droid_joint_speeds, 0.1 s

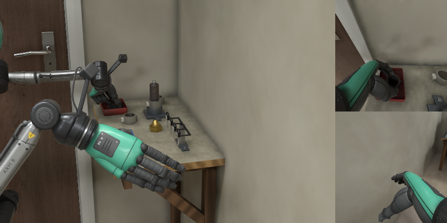R joints 7 23 4 141 11 -82 89, 492 -244 248, 65 50 -57, 58 -81 -6, 96, tips 15 -12 123, 21 106 124, 4 106 125, -13 107 122, -28 104 102. L joints -4 49 10 96 4 -88 130, 402 627 29, 43 26 -86, 52 -85 0, 35, tips 16 -22 124, 24 -72 125, 6 -72 125, -10 -42 56, -22 -42 51. Torso joints 270. Base. Camera 432 -1109 692, 9 92 -37, 100 -9 0

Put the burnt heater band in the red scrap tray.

[0.01, 0.00, 0.00, -0.01, 0.00, 0.00, 0.00, 0.00, 0.000, 0.000, 0.000, 0.000, 0.000, 0.000, 0.000, 0.000, 0.000, 0.000, 0.000, 0.000, 0.000, 0.000, 0.000, 0.02, 0.01, 0.01, 0.01, 0.01, -0.03, -0.02, 0.78, -0.009, 0.214, 0.066, 0.013, -0.121, 0.025, 0.005, -0.113, 0.037, 0.000, 0.000, 0.000, 0.000, 0.000, 0.000, 0.000, 0.000, 0.000, 0.00]
